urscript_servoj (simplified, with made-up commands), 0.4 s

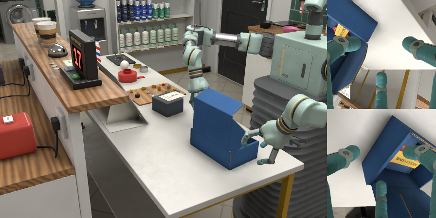R joints 99 43 -101 106 -94 77 117, 478 -125 896, -3 37 -93, -16 92 37, 67, tips 0 -42 147, 36 21 147, -36 21 147. L joints 77 57 -67 89 -99 96 78, 532 266 929, 8 -56 -82, 25 81 -53, 66, tips 0 41 147, 35 -20 146, -36 -21 146. Torso joints 284. Base. Camera 1263 981 1531, -43 -80 -42, -88 47 0
right: servoj([1.7209, 0.7474, -1.7599, 1.8455, -1.6489, 1.3475, 2.0485])
right: rq_move(134)
right: set_thumb([0.000, -0.042, 0.147])
right: set_index([0.036, 0.021, 0.147])
right: set_middle([-0.036, 0.021, 0.147])
left: servoj([1.3428, 0.9991, -1.1609, 1.5601, -1.7346, 1.6736, 1.3680])
left: rq_move(137)
left: set_thumb([0.000, 0.041, 0.147])
left: set_index([0.035, -0.020, 0.146])
left: set_middle([-0.036, -0.021, 0.146])
set_torso([0.284])
set_base([0.000, 0.000, 0.0000])

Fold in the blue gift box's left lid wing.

right: servoj([1.6914, 0.6475, -1.8117, 1.8358, -1.7478, 1.3446, 2.2001])
right: set_thumb([0.000, -0.041, 0.147])
right: set_index([0.036, 0.020, 0.147])
right: set_middle([-0.037, 0.021, 0.147])
left: servoj([1.3167, 0.7704, -1.1345, 1.2441, -1.6518, 1.6140, 1.0809])
left: set_index([0.035, -0.021, 0.146])
